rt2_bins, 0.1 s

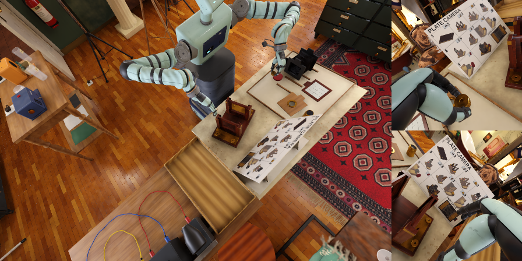R 459 -341 291, 0 0 -100, 98 17 0, 81, tips 13 -10 103, 18 89 104, 3 90 105. L 511 100 199, -9 -29 -95, -96 29 0, 10, tips 13 -24 104, 13 -55 105, 5 -38 53. Base. Camera 867 -563 1037, -43 12 -89, 63 75 -20

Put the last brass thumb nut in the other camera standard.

0 128 128 128 128 128 128 0 128 128 128 128 128 128 128 128 128 120 110 128 129 128 133 255 128 128 128 128 128 128 128 128 128 128 128 128
